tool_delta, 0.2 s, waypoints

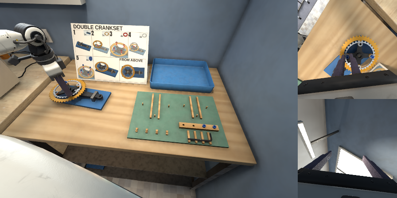R 134 -524 206, -41 -32 85, 15 90 41, 128. L -382 426 429, 0 100 0, -66 0 75, 20. Base. Head 22 48. Camera 1359, 0 74 67, 100 0 0

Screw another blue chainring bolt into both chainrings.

R500500500 L500500500500500500487 B500500500
